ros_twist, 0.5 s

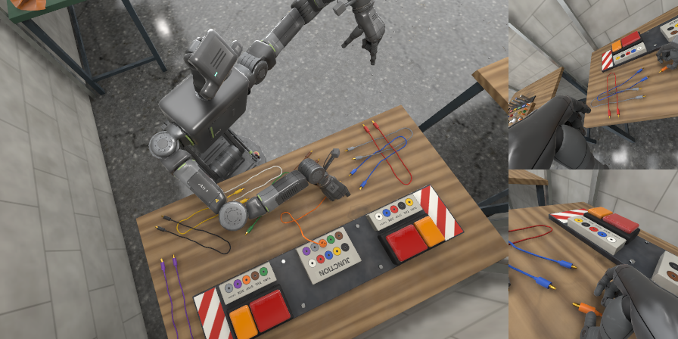R 594 134 845, 3 39 -92, 100 -6 0, 15, tips 17 26 106, 17 68 108, 6 43 74, -10 40 66, -22 39 59. L 355 452 1137, 0 0 -100, -100 0 0, 72, tips 15 12 123, 15 -106 124, 6 -44 75, -10 -40 66, -21 -39 59. Base. Camera 517 -243 1781, -23 21 -95, 75 66 -4

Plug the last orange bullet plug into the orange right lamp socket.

right_twist: {linear: {x: -0.003, y: 0.001, z: -0.040}, angular: {x: 0.00, y: 0.00, z: 0.04}}
right_gripper: {position: 0.015}
right_thumb: {thumb_x: 0.000, thumb_y: 0.000, thumb_z: 0.000}
right_index: {index_x: 0.000, index_y: 0.000, index_z: 0.000}
right_middle: {middle_x: 0.000, middle_y: 0.000, middle_z: 0.000}
right_ring: {ring_x: 0.000, ring_y: 0.000, ring_z: 0.000}
right_little: {little_x: 0.000, little_y: 0.000, little_z: 0.000}
left_twist: {linear: {x: 0.000, y: 0.000, z: 0.000}, angular: {x: 0.00, y: 0.00, z: 0.00}}
left_gripper: {position: 0.072}
left_thumb: {thumb_x: 0.000, thumb_y: 0.000, thumb_z: 0.000}
left_index: {index_x: 0.000, index_y: 0.000, index_z: 0.000}
left_middle: {middle_x: 0.000, middle_y: 0.000, middle_z: 0.000}
left_ring: {ring_x: 0.000, ring_y: 0.000, ring_z: 0.000}
left_little: {little_x: 0.000, little_y: 0.000, little_z: 0.000}
cmd_vel: {linear: {x: 0.000, y: 0.000}, angular: {z: 0.000}}
